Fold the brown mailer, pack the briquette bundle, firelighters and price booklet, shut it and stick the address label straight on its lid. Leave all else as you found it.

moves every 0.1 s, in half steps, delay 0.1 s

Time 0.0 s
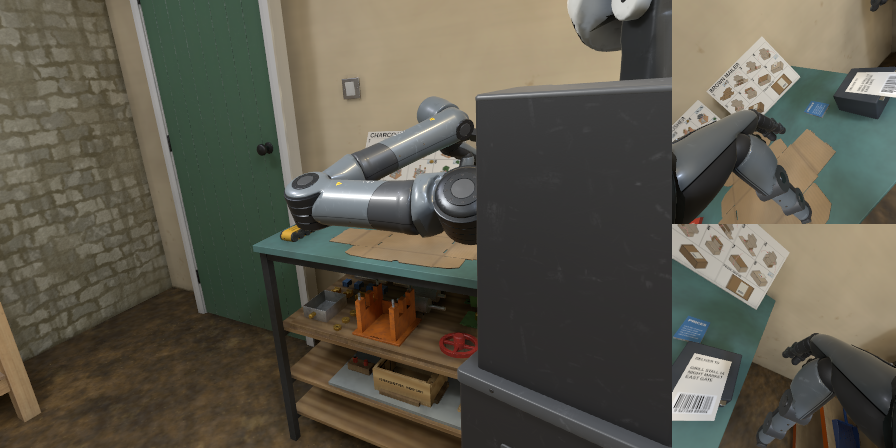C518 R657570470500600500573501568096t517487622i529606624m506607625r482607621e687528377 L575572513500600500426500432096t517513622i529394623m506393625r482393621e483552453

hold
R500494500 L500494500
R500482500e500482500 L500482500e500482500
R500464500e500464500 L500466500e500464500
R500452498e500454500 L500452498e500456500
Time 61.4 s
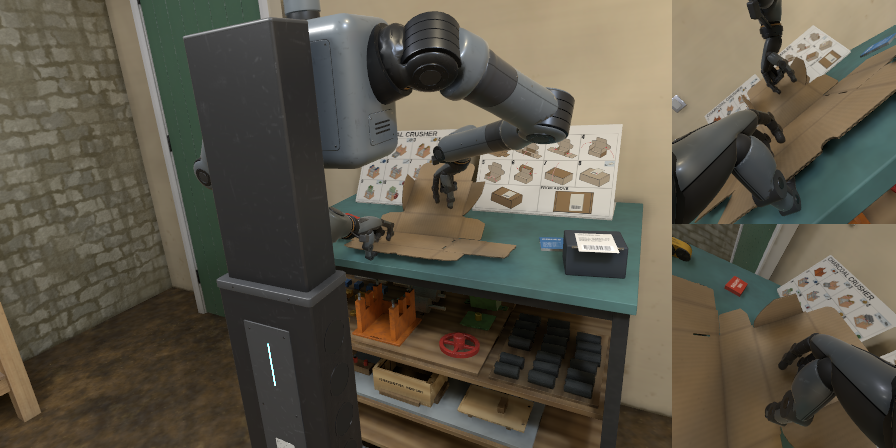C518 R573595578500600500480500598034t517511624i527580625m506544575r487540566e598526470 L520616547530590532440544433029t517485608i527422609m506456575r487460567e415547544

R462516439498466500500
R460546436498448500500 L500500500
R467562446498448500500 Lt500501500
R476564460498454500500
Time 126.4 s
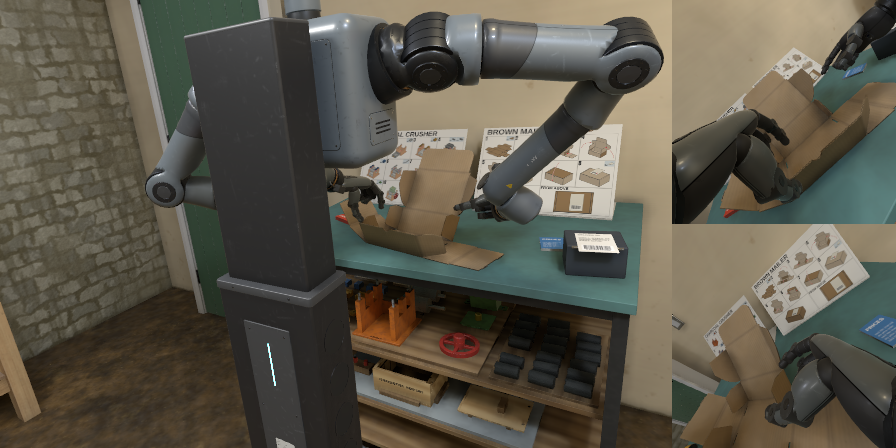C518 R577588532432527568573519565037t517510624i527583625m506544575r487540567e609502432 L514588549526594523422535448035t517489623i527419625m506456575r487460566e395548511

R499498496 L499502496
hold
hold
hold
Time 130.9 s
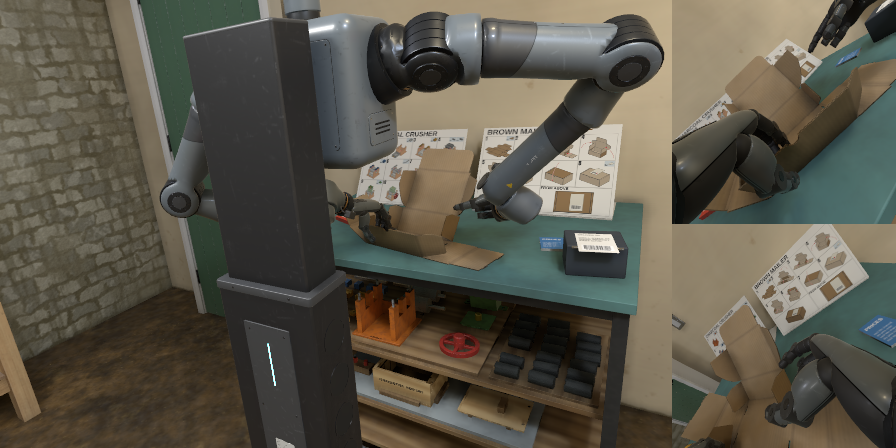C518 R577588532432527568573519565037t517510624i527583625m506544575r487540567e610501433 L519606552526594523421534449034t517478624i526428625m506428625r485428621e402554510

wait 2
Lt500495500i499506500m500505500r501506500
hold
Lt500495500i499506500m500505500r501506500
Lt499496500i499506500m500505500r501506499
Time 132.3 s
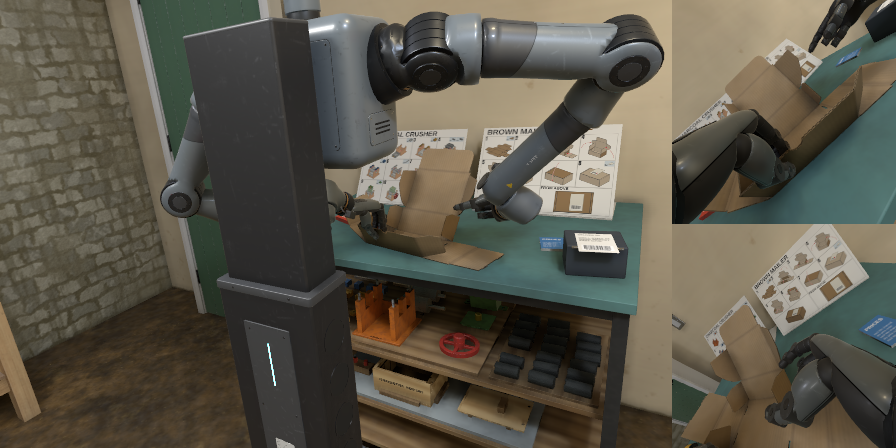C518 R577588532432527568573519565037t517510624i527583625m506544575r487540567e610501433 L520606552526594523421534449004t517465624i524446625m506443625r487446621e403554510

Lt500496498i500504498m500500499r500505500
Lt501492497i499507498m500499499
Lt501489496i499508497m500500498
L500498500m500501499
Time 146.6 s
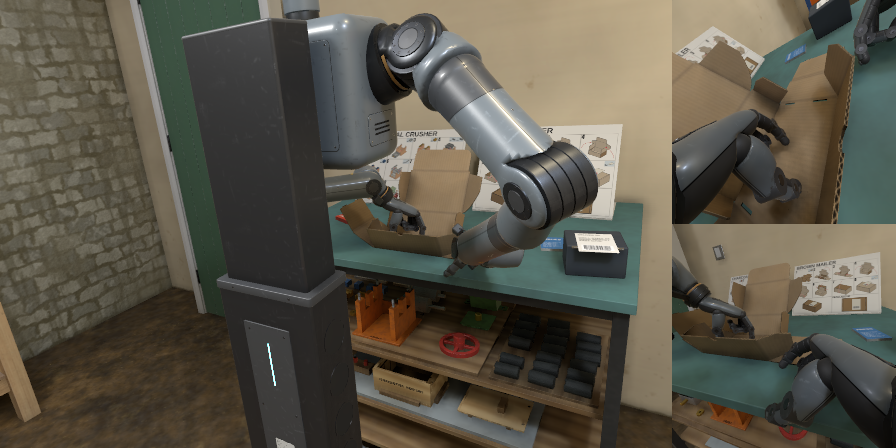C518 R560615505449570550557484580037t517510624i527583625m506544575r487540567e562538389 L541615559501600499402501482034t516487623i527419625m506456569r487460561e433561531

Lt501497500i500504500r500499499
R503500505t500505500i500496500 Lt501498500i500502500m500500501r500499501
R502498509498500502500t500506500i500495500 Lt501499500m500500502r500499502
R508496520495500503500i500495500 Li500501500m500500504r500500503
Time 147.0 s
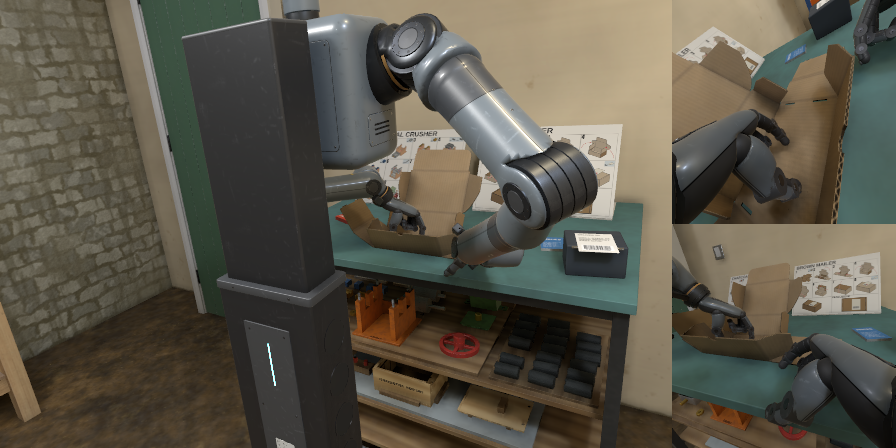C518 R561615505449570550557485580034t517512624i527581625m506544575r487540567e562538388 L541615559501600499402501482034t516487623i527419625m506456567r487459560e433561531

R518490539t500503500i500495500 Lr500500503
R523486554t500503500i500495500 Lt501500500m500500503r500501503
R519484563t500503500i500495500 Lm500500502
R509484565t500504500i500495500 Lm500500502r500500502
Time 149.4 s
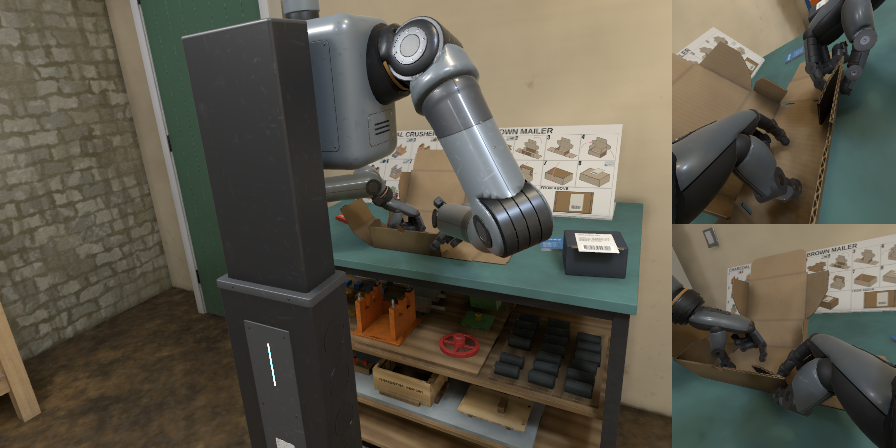C518 R555611529445570545558494581000t517533623i524556623m506544565r487541558e557554404 L541615559501600499402501482033t516487623i527419625m506456574r487459565e433561531

hold
hold
Rt500504499m500500499r500501500
Rt500505499i500497499
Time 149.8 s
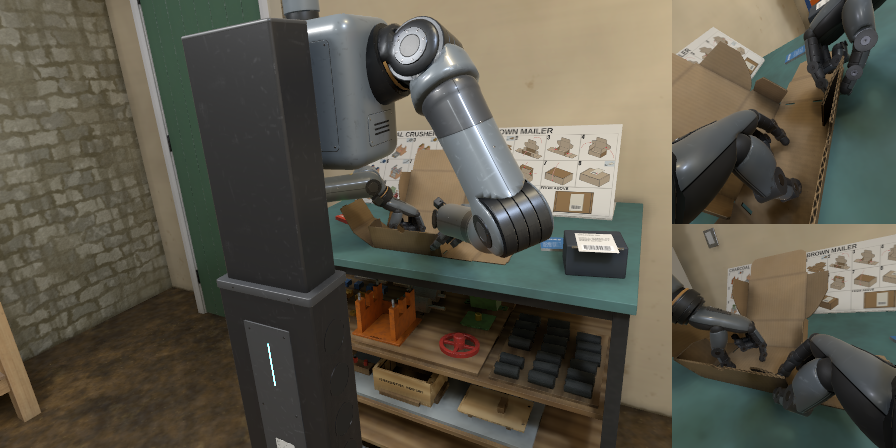C518 R555611529445570545558494581000t517534622i524554624m506545565r487542557e557553404 L541615559501600499402501482033t516487623i527419625m506456574r487459565e433561531

Rt500503499i500498499
R502502502502500498500t500501500i500499500m500500501r500499500
R504502499505500497500t500499500i500501500m500500501
R507502495t500498500i500502500
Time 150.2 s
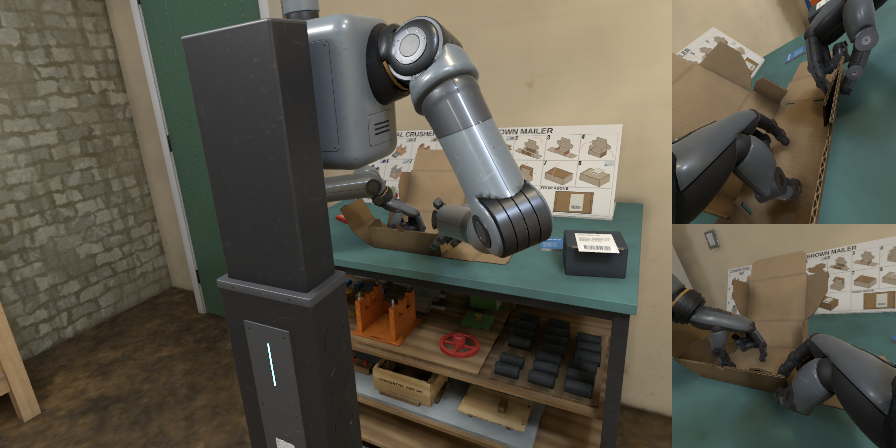C518 R555611529445570546558492581000t517534623i524555624m506545564r487542557e556553403 L541615559501600499402501482033t516487623i527419625m506456574r487459565e433561531

R513500495t500497500i500502500
R518498494t500497500i500502500
R522498490t500494500i501508500m500500502r500500502
R526500485t500487500i501516500m500499505r500499505
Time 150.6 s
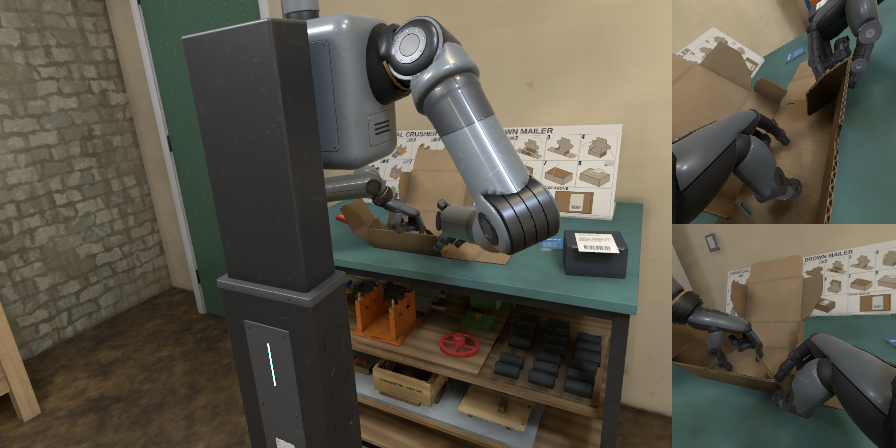C518 R558610527446570546558491581006t516529623i525559624m506545565r487542557e558552402 L541615559501600499402501482033t516487623i527419625m506456574r487459565e433561531

R527500481t500482500i502521500m500499507r500498506
R529502478t501481500i502520500m500499507r500499506
R535496481498498502500t501482500i502517500r500500504
R555472502489490504500i501512501m500500503r500500503
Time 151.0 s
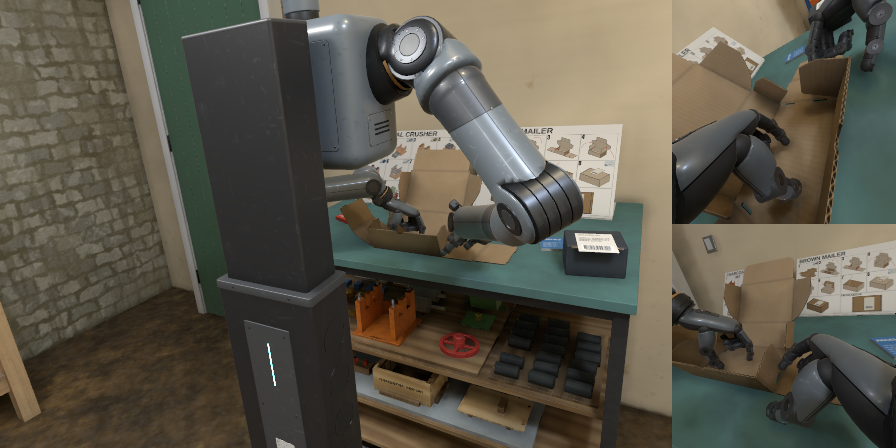C518 R563610522446570546558492581036t517510623i527582624m506543573r487540564e564547399 L541615559501600499402501482033t516487623i527419625m506456574r487459565e433561531

R569452523483486511500t500494500
R559456539493492525500
R535472544503502535500
R519482543507506536500
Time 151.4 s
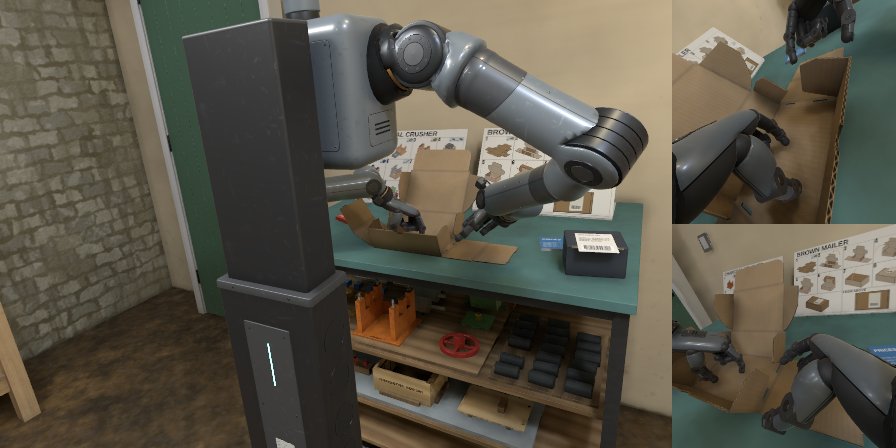C518 R575602526434565539553503585049t517501623i528591625m506543575r487540566e588532406 L541615559501600499402501482034t516488623i527420625m506456574r487459565e433561531

R518490532506508528500
R525492526506508522500
R516494522504506521500
R511494523504504521500
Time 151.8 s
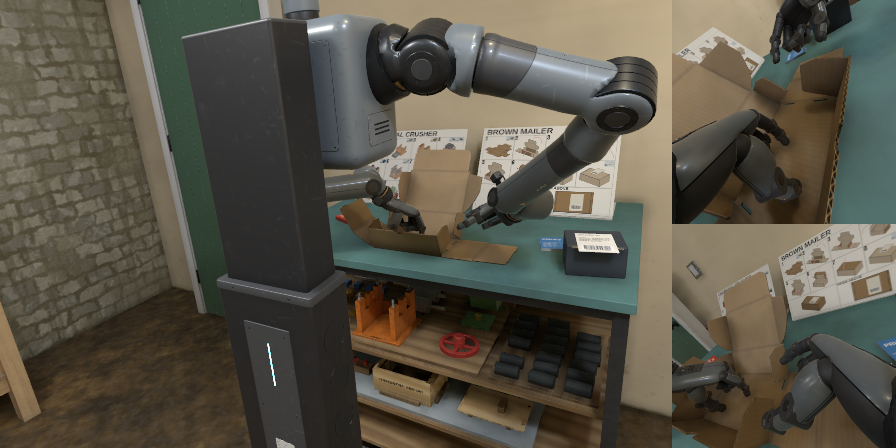C518 R578598533425548545556510582049t517501623i528591625m506543575r487540566e604516423 L541615559501600499402501482033t516487623i527419625m506456574r487459565e433561531

R507496532507506526500
R506492548507508532500
R496498556507506526500
R484506556503502513500
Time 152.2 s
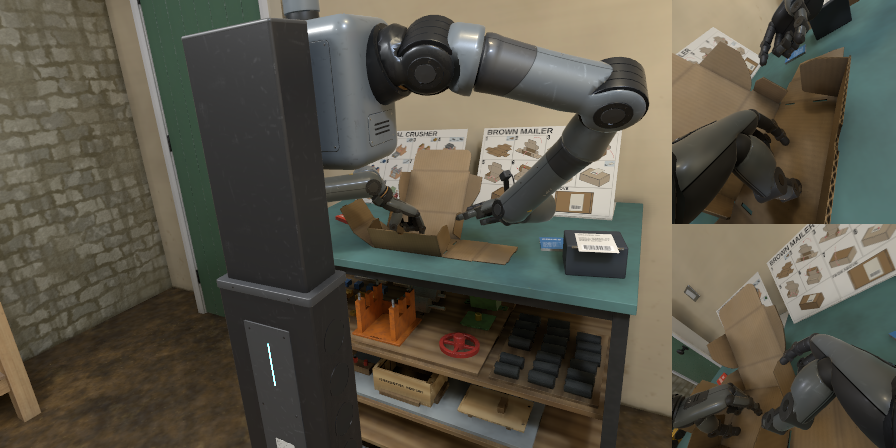C518 R579596541419530551557518580049t517501623i528591625m506543575r487540566e606516432 L541615559501600499402501482033t516487623i527419625m506456574r487459565e433561531

R476510554
R474510554
R481510541
hold
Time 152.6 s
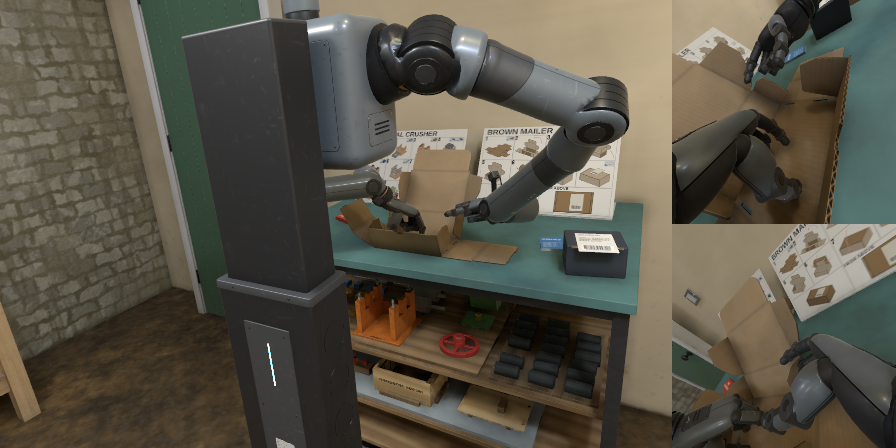C518 R574597551419527551557519580049t517501623i528591625m506543575r487540566e605523439 L541615559501600499402501482033t516487623i527419625m506456574r487459565e433561531

R501504506
R502502502
R502502502500500502500
R503506503490500508500
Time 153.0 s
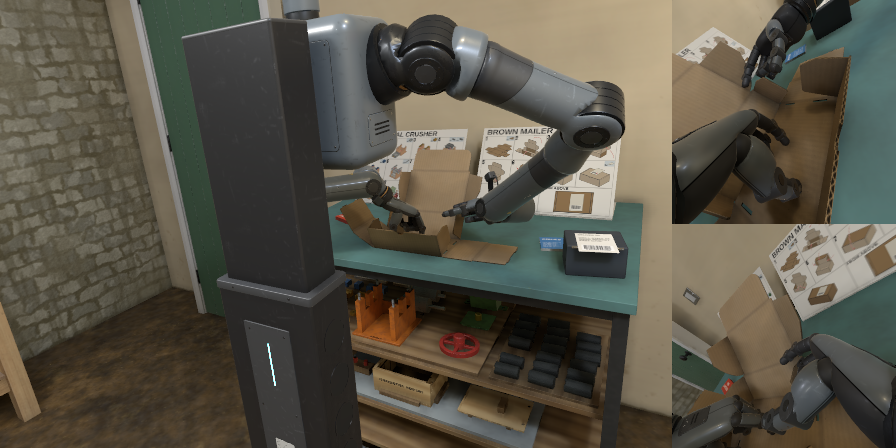C518 R573597552419527552557519580049t517501623i528591625m506543575r487540566e604525440 L541615559501600499402501482033t516487623i527419625m506456574r487459565e433561531

R504514501476500517500
R499514496476500517500
R494508489
R489506483496500501500e501496488
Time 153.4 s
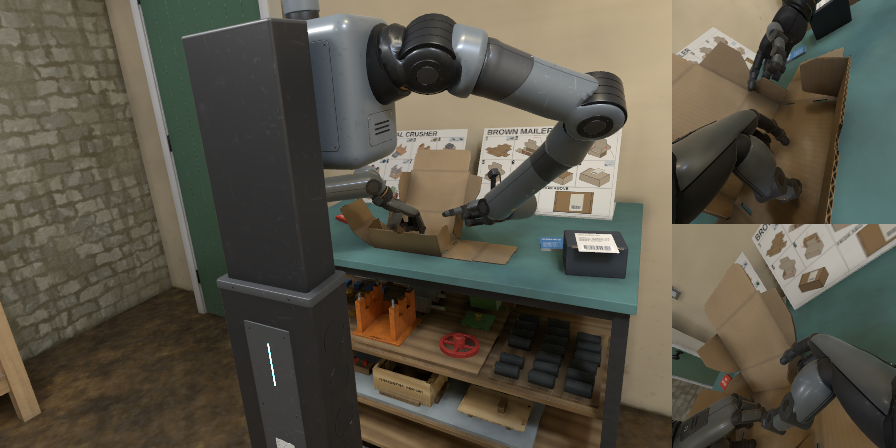C518 R573599551416525548554534577050t517501623i528591625m506543575r487540566e606521443 L541615559501600499402501482033t516488623i527419625m506456574r487459565e433561531

R487506483496500501500
R487508483i500499499
R487508483495500503500
R487510483493500505500
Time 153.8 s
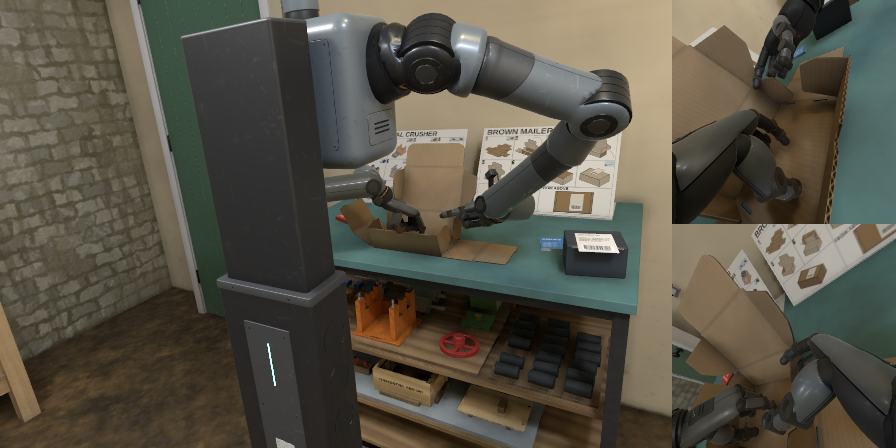C518 R570599547416526548554535576049t517501623i527590625m506543575r487540566e606521440 L541615559501600499402501482033t516487623i527419625m506456574r487459565e433561531

R489512483491500506500i500501500
R491512486491500506500i500502500
hold
Ri501504500
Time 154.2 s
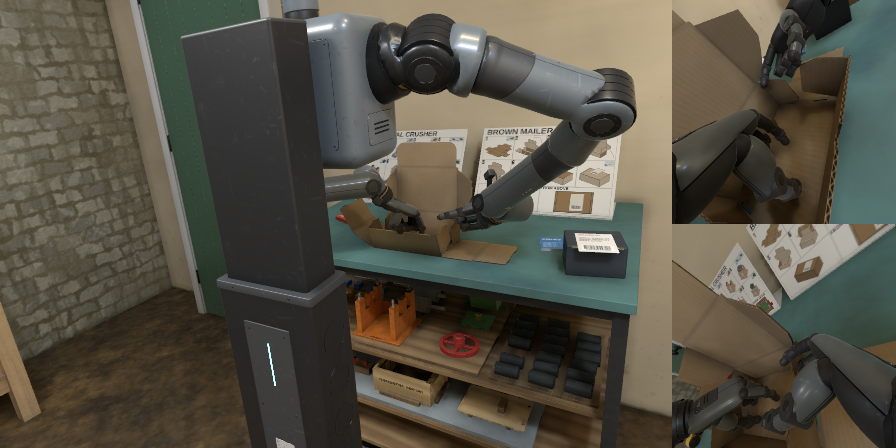C518 R568599544416525547554540575048t517501623i527588625m506543575r487540566e605520437 L541615559501600499402501482033t516487623i527419625m506456574r487459565e433561531

hold
Ri501505500 L503504505500500500500
L499490504499500504500
Ri501506499 L493472503
L486442499500498502500t500501500m500500501r500500501
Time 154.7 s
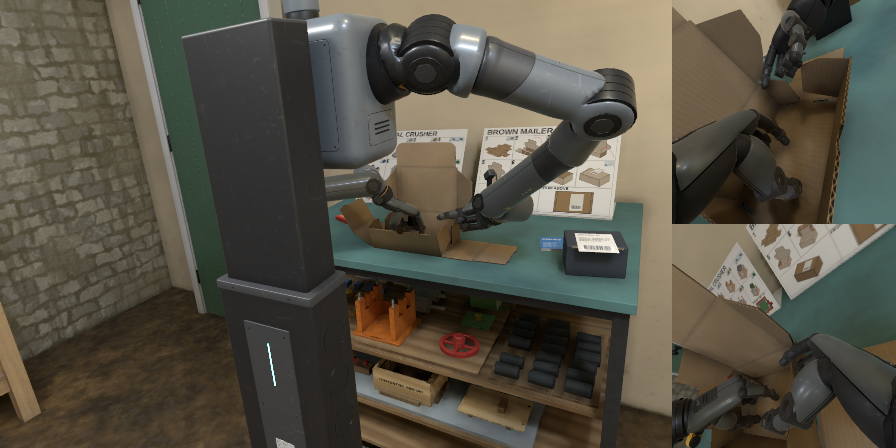C518 R568599544416525547554539575048t517501623i527588626m506543575r487540566e605520436 L541615559500600499402500482034t517488624i527419625m506456574r487459565e433561531

Ri501507499 L485422495500494502500
Ri501507499 L491446496
Ri501507499
hold
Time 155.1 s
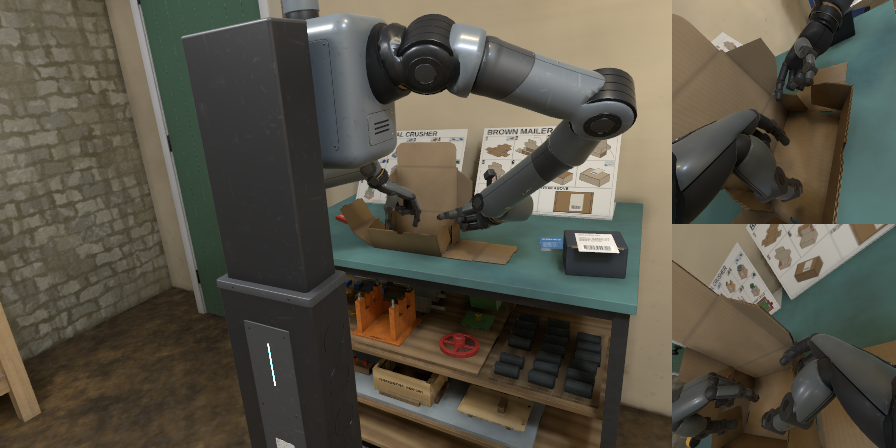C518 R568599544416525547554539575049t517501623i527590625m506543575r487540566e605520436 L538602558499600499402499480034t517488624i527419625m506456575r487459566e430560532

R502502502500500500500 L502502502
hold
hold
hold
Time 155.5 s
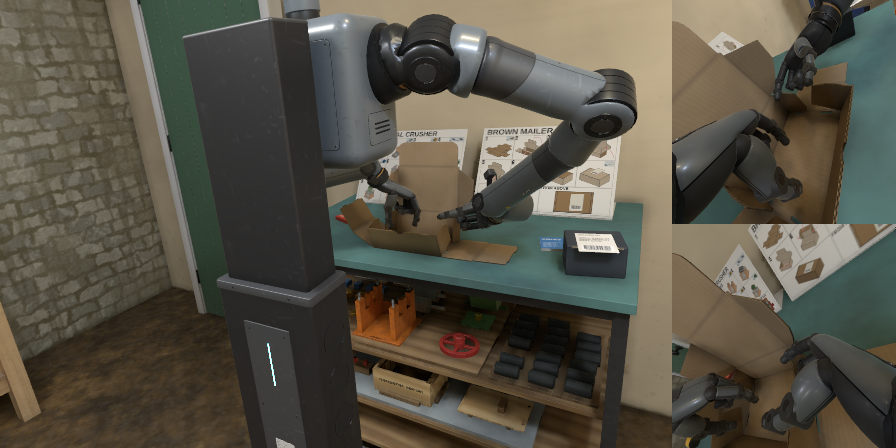C518 R568599544416525547554538575051t517501623i528593625m506543575r487540566e605520436 L538602558499600499402498480034t517488624i527419625m506456575r487459566e429559532

Ri500502500
Ri500501500 L500500500
L499488485500496502500
Ri500499500 L497474469499492504500
L495466458501490504500
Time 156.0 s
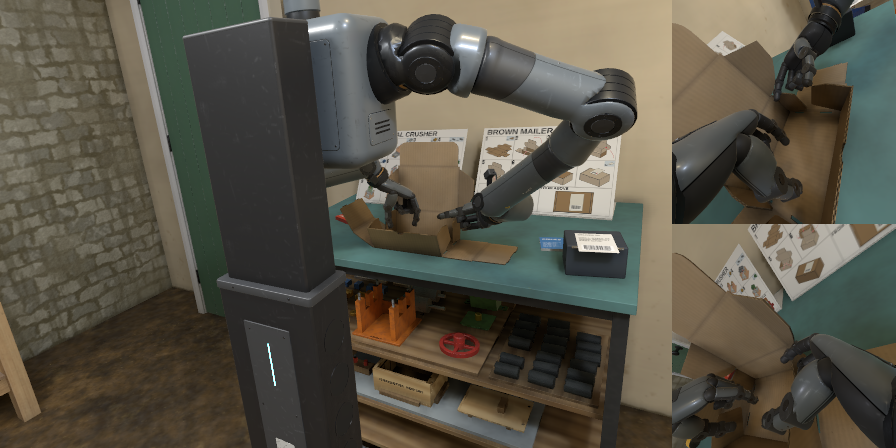C518 R568598544416525547554538575051t517502623i528594625m506543575r487540566e605520436 L538601557498600499402498479034t517488624i527419625m506456575r487459566e429560531

L496466454501490504500
Ri500499500 L497482438498488508500
L501504420496488511500
L504534442498490510500
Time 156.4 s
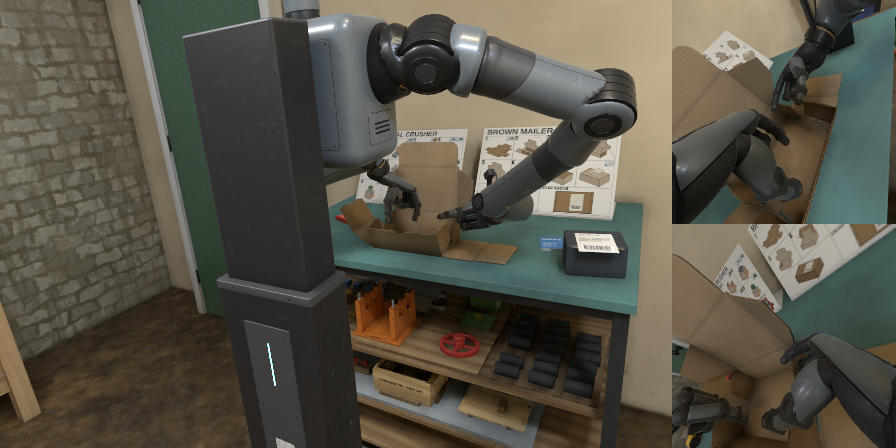C518 R568599544416525547554539575050t517502623i528592625m506543575r487540566e605520436 L537594546495600498404494471034t517488624i527419625m506456575r487459566e430562526

L509558479
Ri500501500 L515550516
L523520538
L528500543
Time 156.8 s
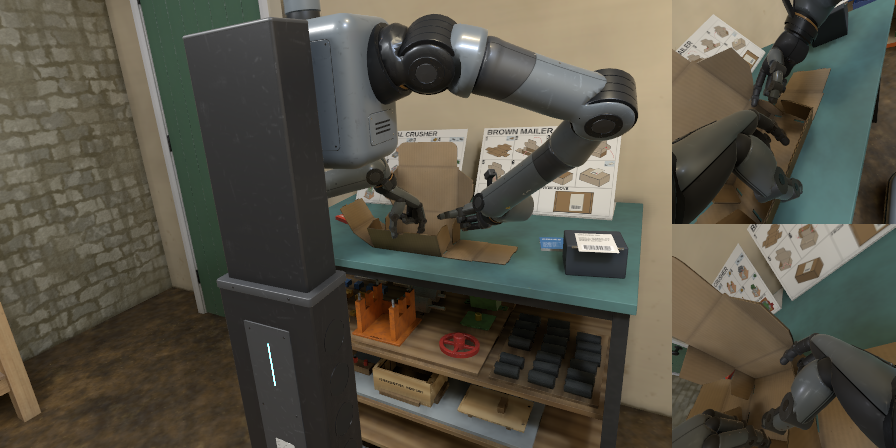C518 R568599544416525547554539575049t517502623i528591625m506543575r487540566e605520436 L538603540490599497406490467034t517488624i527419625m506456575r487459566e433564522

L527492536
L517492524
hold
L502500502t500498500
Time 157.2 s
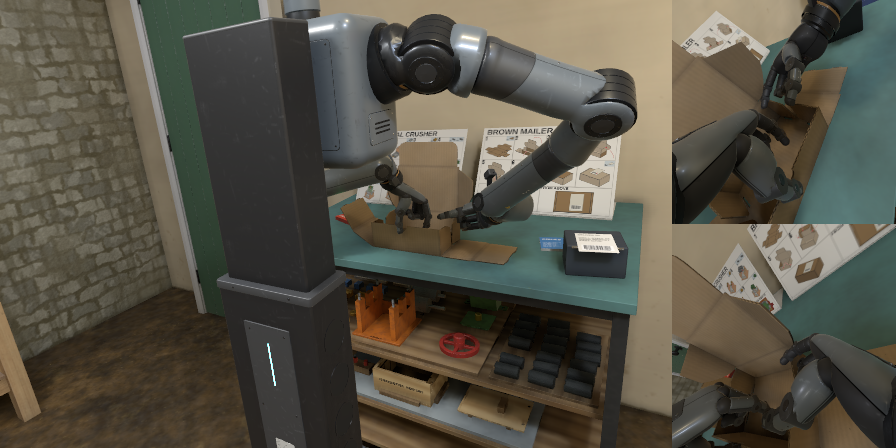C518 R568599544416525547554539575049t517502623i528590625m506543575r487540566e605520436 L543603547490599497406490467036t517490624i527419625m506456575r487459566e438563526

hold
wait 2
Lt500497500
Ri500502500 L502502502
hold
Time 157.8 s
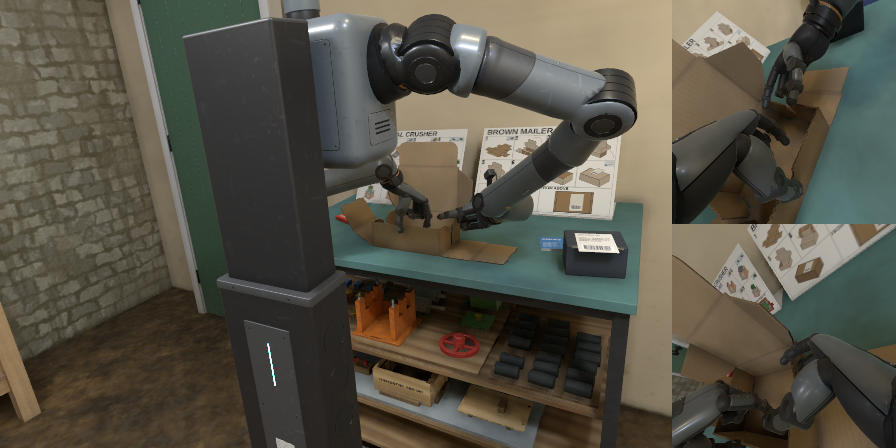C518 R568599544416525547554539575049t517502623i528591625m506543575r487540566e605520436 L543602547490599497406490467036t517490624i527419625m506456575r487459566e438563526

hold
hold
R498512498508502493500 Lt500497499
R497520497517506487500
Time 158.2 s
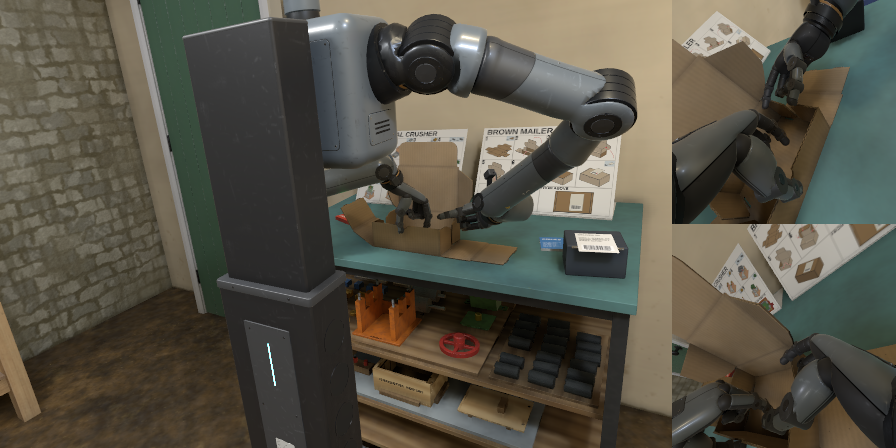C518 R568599544416525547554539575049t517502623i528591625m506543575r487540566e605520436 L543603548490599497406490467035t517489624i527419625m506456575r487459566e438563526

R495524495522504484500
R497524493520502484500
R501524496517502485500i500502499
R502520500515502487500 Lt499500501
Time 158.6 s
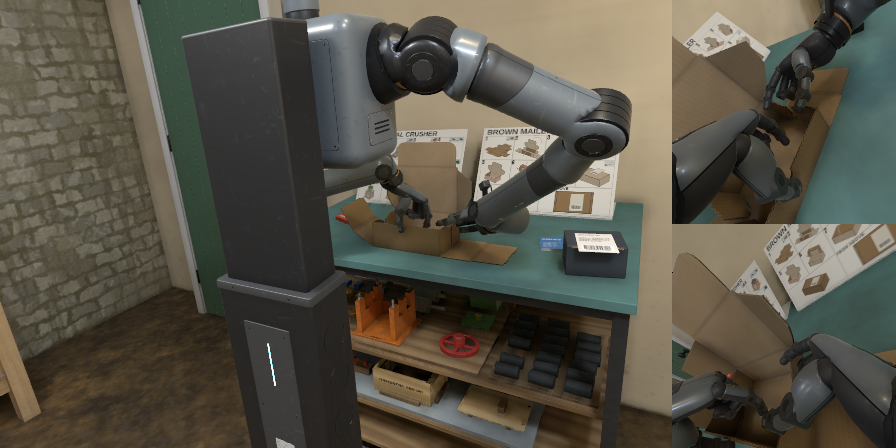C518 R567601544420527553559520578049t517502623i528590625m506543575r487540566e601528432 L543602547491600497406490467033t517487623i527419625m506456575r487459566e438563526

R502516500508500493500
R502514498 Lt500501501
Rt496500501i500502500
Rt495500500
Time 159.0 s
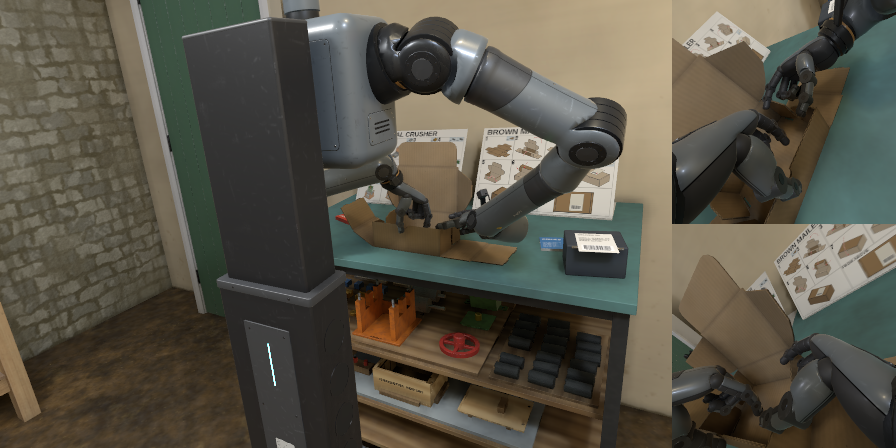C518 R567603544421527556560510580049t520501623i528591625m506543575r487540566e600531432 L543603548491600497406490467033t516487624i527419625m506456575r487459566e438563526

Rt494500500 Lt500501500
Rt495506499
hold
hold
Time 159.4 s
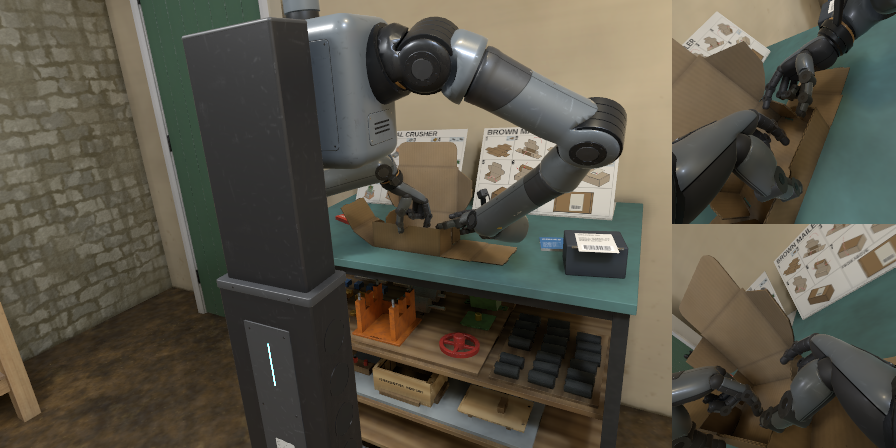C518 R567602544421527556560510580048t520503624i528592625m506543575r487540566e600530432 L543603547490600497406490467034t517488624i527419625m506456575r487459566e438563526

Rt496505500
hold
Rt496506500
hold
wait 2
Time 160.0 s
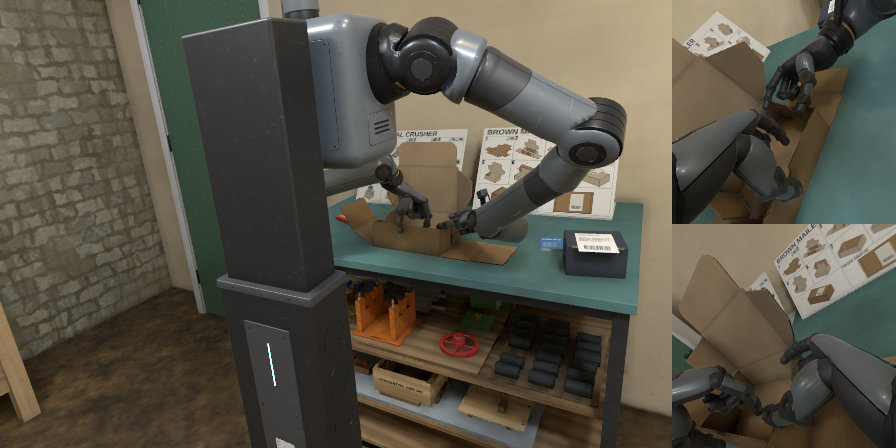C518 R567602544421527556560510579043t520508623i528592625m506543575r487540566e600531432 L543603547491600497406490467035t517489624i527419625m506456575r487459566e438563526

hold
R502514498
R502518498
R504520499
R504520499
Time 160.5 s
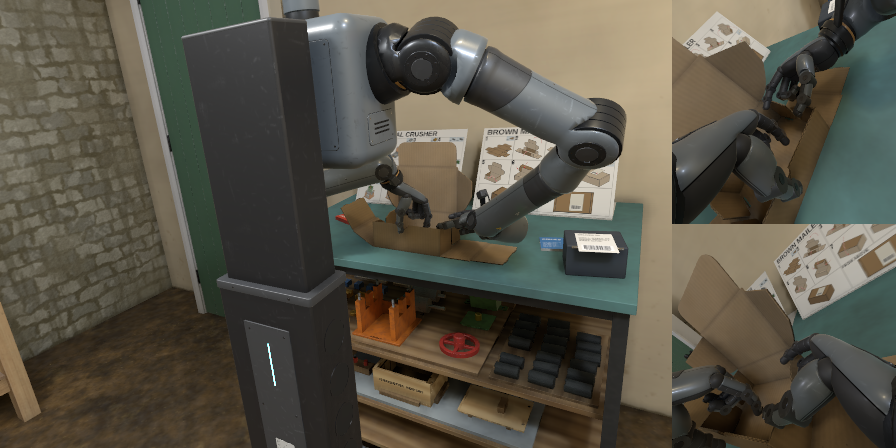C518 R567603544421527556560510580043t520509623i528592625m506543575r487540566e599531432 L543602547491600497406490467035t517489624i527419625m506456575r487459566e438563526

R504522499
hold
Rt494496500
Rt494495500
R502520498496500501500t493494500
hold
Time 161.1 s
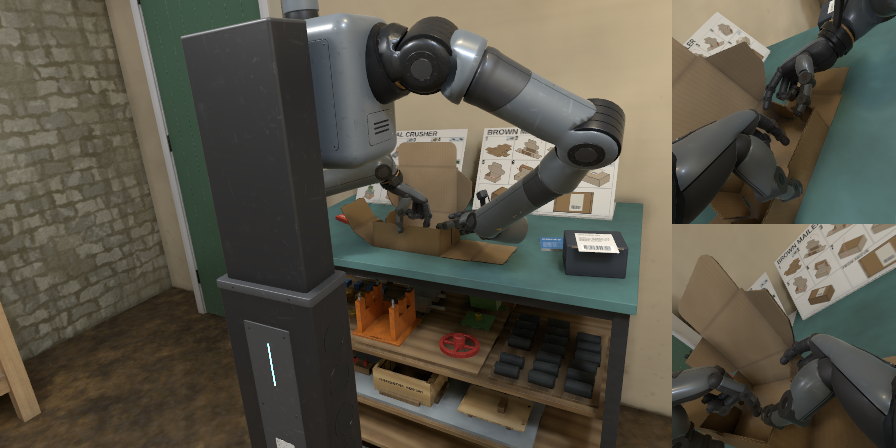C518 R567603544422526556560509580045t520506624i528591625m506543575r487540566e599531432 L543602547491600497406490467035t517489624i527419625m506456575r487459566e438563526

Rt494499499
Rt499491499i500501500
Rt499490499i500500499
Rt499493500i500501500
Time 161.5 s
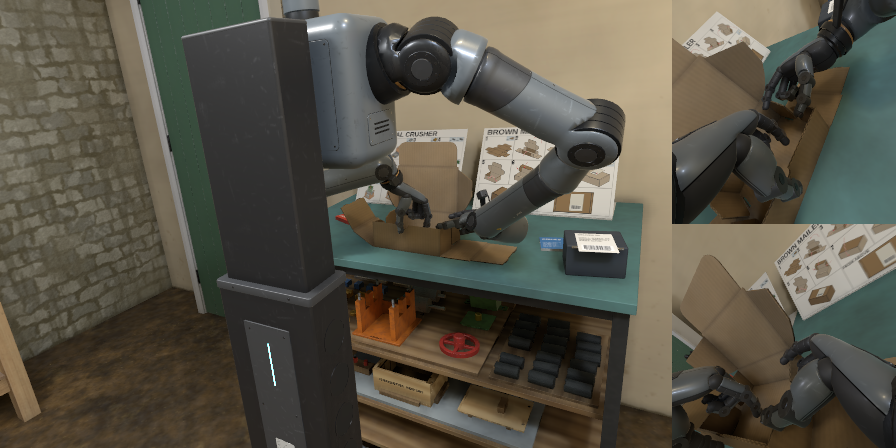C518 R567603544422527556560509580047t521504624i528591625m506543575r487540566e599531432 L543602547491600497406490467035t517489624i527419625m506456575r487459566e438563526

Rt497497500i500501500
R503520497t497500501
Rt497502501
Lt500499499
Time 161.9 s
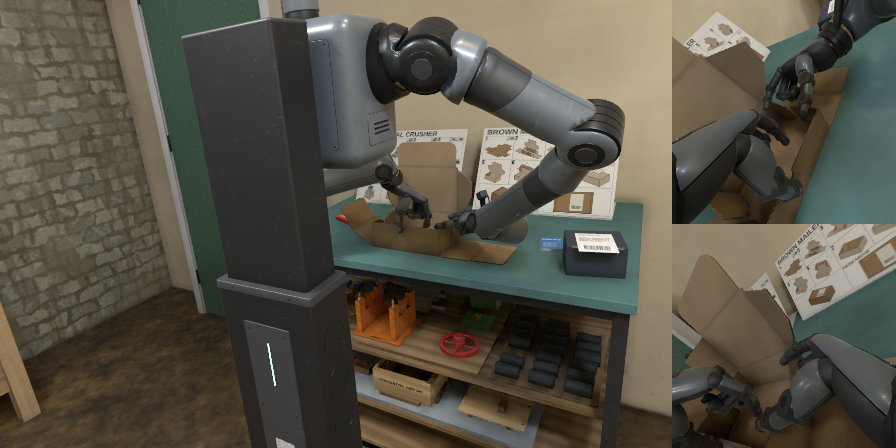C518 R567603544422527556560508580053t523497624i527589625m506543575r487540566e599531432 L543602547491600497406490467035t517489624i527419625m506456575r487459566e438563526

hold
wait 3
R503522497
hold
R503524497
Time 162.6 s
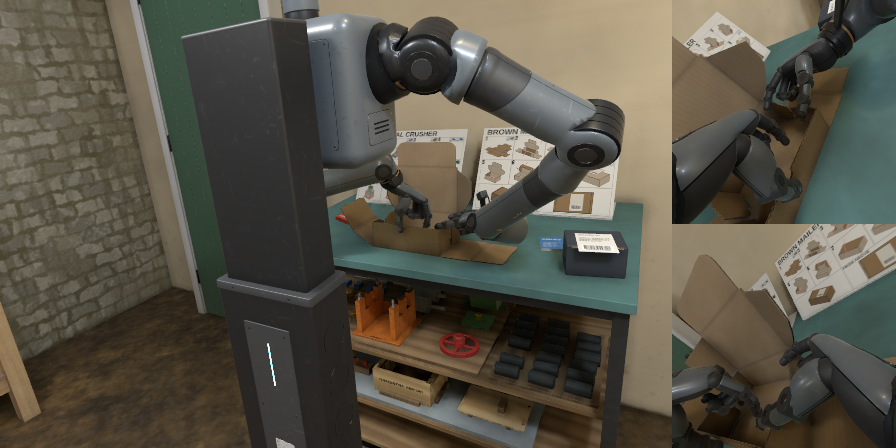C518 R567603544422526556560508580051t523499625i527589625m506543575r487540566e599531433 L543602547491600497406490467034t517488623i527419625m506456575r487459566e438563526

hold
hold
L494464499498504500500
R503524497 L482428500498510500500
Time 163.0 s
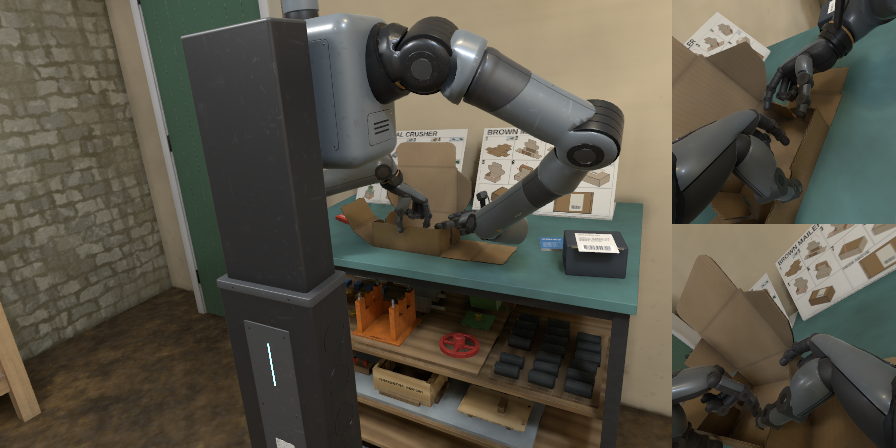C518 R567603544422526556560508580050t524499625i527588625m506543575r487540566e599531433 L543602547490599497406490467034t517488623i527419625m506456575r487459566e438563526

L466418515500522498500
L452428535498536498500
L436442552497550495500
L425452562498558491500
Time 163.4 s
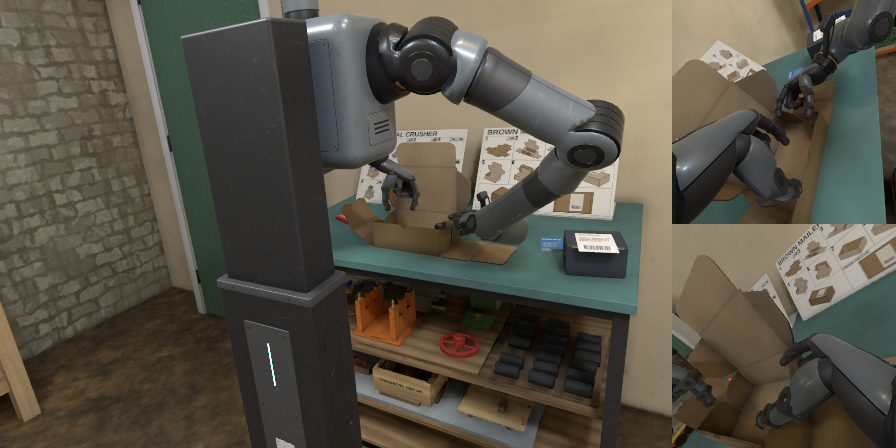C518 R567603544422526556560508580050t524500625i527588625m506543575r487540566e599531433 L534585551492600499401492487034t517488623i527419625m506456575r487459566e432560532

L421456565498560489500
L423462565497558487500
R503524497 L428474568489550475500e442464512
L433490574481540463500e457482491
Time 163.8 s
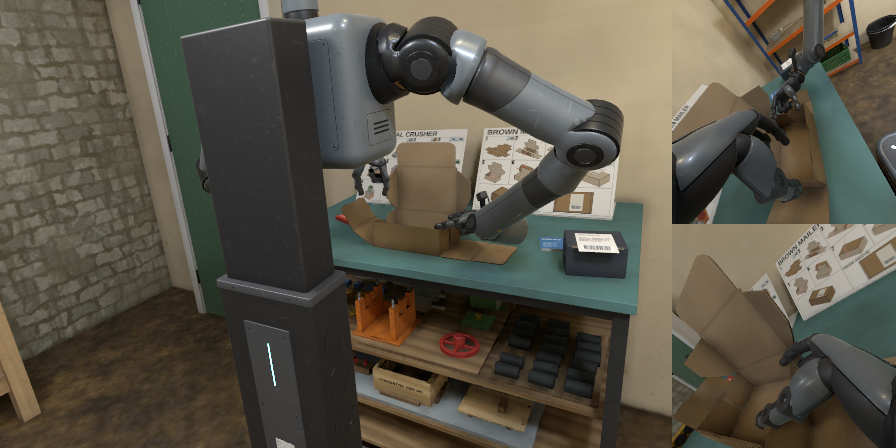C518 R567603544422526556560508580050t524500625i527588625m506543575r487540566e599531433 L517576564502600499404502529034t517488623i527419625m506456575r487459566e416549542

L436500578477532456500e476494487
L438504581473528453500e499502496
L440506579472528451500
L448506573473526453500
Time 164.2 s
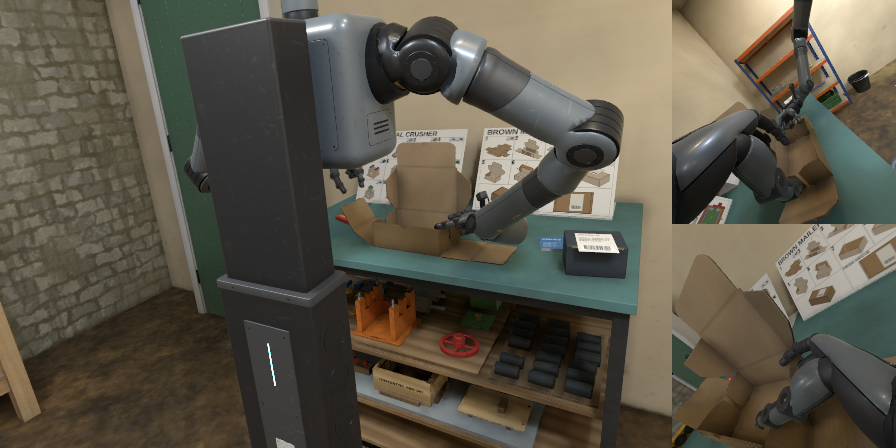C518 R567603544422526556560508580049t524500625i527588625m506543575r487540566e599531433 L503575579532592479421538547034t517488623i527419625m506456575r487459566e411547540

L470504545484516472500
L492504517494506491500
hold
hold
